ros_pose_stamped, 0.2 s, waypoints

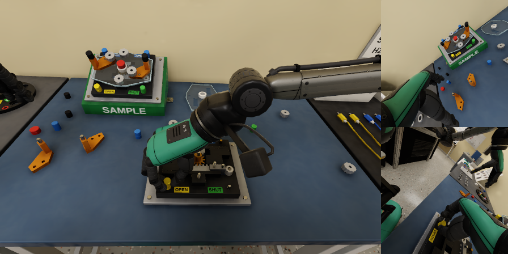R 364 -48 56, -1 6 -100, 15 99 6, 6, tips 15 34 124, 24 54 125, 6 57 125, -10 42 56, -22 42 51. L 497 205 154, 0 0 -100, -99 17 0, 96, tips 15 12 123, 21 -106 124, 4 -106 125, -13 -107 122, -28 -104 102. Base. Head -16 32. Camera 176 -24 379, 69 -23 -69, -26 -96 6
right_pose: {position: {x: 0.3641, y: -0.0483, z: 0.0565}, orientation: {x: -0.077, y: -0.997, z: -0.030, w: 0.007}}
right_gripper: {position: 0.0062}
right_thumb: {thumb_x: 0.0154, thumb_y: 0.0344, thumb_z: 0.1242}
right_index: {index_x: 0.0239, index_y: 0.0544, index_z: 0.1250}
right_middle: {middle_x: 0.0056, middle_y: 0.0568, middle_z: 0.1251}
right_ring: {ring_x: -0.0105, ring_y: 0.0424, ring_z: 0.0559}
right_little: {little_x: -0.0220, little_y: 0.0416, little_z: 0.0511}
left_pose: {position: {x: 0.4966, y: 0.2053, z: 0.1539}, orientation: {x: -0.645, y: 0.764, z: 0.000, w: 0.001}}
left_gripper: {position: 0.0960}
left_thumb: {thumb_x: 0.0150, thumb_y: 0.0121, thumb_z: 0.1230}
left_index: {index_x: 0.0211, index_y: -0.1057, index_z: 0.1242}
left_middle: {middle_x: 0.0039, middle_y: -0.1064, middle_z: 0.1255}
left_ring: {ring_x: -0.0125, ring_y: -0.1069, ring_z: 0.1215}
left_little: {little_x: -0.0281, little_y: -0.1044, little_z: 0.1022}
base: {forward: 0.0000, left: 0.0000, turn_left: 0.000}
head: {pan: -0.273, tilt: 0.558}

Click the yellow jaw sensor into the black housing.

right_pose: {position: {x: 0.3641, y: -0.0483, z: 0.0525}, orientation: {x: -0.077, y: -0.997, z: -0.031, w: 0.006}}
right_gripper: {position: 0.0000}
right_thumb: {thumb_x: 0.0154, thumb_y: 0.0524, thumb_z: 0.1182}
right_index: {index_x: 0.0219, index_y: 0.0474, index_z: 0.1230}
right_middle: {middle_x: 0.0055, middle_y: 0.0478, middle_z: 0.1211}
right_ring: {ring_x: -0.0105, ring_y: 0.0434, ring_z: 0.0559}
right_little: {little_x: -0.0211, little_y: 0.0405, little_z: 0.0523}
left_pose: {position: {x: 0.4966, y: 0.2049, z: 0.1539}, orientation: {x: -0.645, y: 0.764, z: 0.000, w: 0.001}}
left_thumb: {thumb_x: 0.0150, thumb_y: 0.0120, thumb_z: 0.1231}
left_middle: {middle_x: 0.0039, middle_y: -0.1069, middle_z: 0.1253}
base: {forward: 0.0001, left: -0.0002, turn_left: 0.000}
head: {pan: -0.275, tilt: 0.556}
